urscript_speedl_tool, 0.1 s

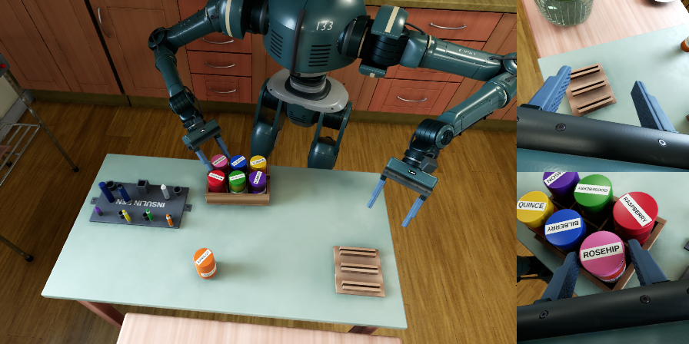R -116 813 656, 51 67 -54, -72 0 -69, 61. L 317 679 394, -44 64 -62, -82 0 58, 76. Base. Camera 909, 1 80 60, 100 -1 0

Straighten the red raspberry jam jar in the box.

speedl(in_tool([0.053, 0.001, -0.046, 0.00, 0.00, 0.00]), a=5) # right
rq_move(113) # right
speedl(in_tool([0.000, 0.000, 0.000, 0.00, 0.00, 0.00]), a=5) # left
rq_move(78) # left
set_base([0.000, 0.000, 0.00])
